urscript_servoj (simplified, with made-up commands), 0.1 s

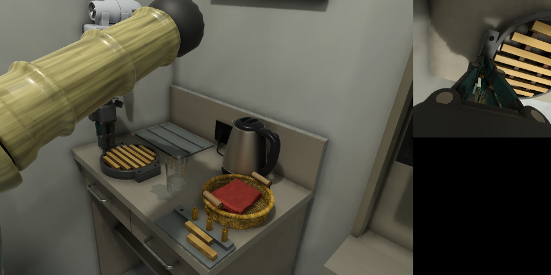R joints 109 -15 67 87 112 64 -91, 548 385 55, 0 0 -100, 8 -100 0, 8. Torso joints 549. Base. Camera 202 -564 528, 59 69 -42, 77 -63 5
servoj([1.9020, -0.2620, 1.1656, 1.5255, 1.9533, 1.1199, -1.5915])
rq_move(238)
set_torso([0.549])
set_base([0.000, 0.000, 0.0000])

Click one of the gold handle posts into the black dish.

servoj([1.8874, -0.2695, 1.1534, 1.5173, 1.9460, 1.1144, -1.5918])
rq_move(254)
set_base([0.000, 0.000, -0.0001])
